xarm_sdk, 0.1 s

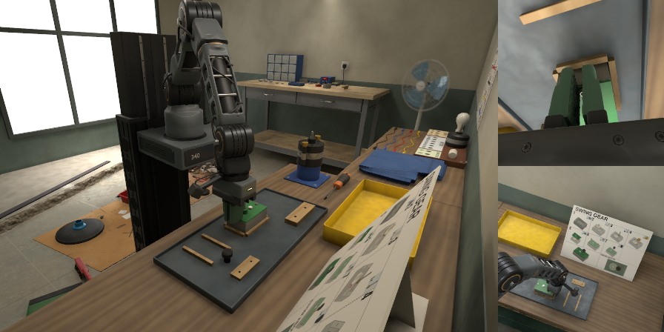R 501 -186 60, 0 -1 -100, -100 -2 0, 8. Base. Camera 932 -618 432, -62 69 -37, 74 67 2
arm.set_servo_cartesian([501.1, -185.7, 59.7, -180.0, -0.3, -89.1])
arm.set_gripper_position(69)
base.move(0.0, 0.0, 0.0)

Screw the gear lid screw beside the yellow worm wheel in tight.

arm.set_servo_cartesian([493.8, -183.4, 59.6, -179.5, -0.2, -118.6])
arm.set_gripper_position(0)
base.move(0.1, 0.0, 0.0)
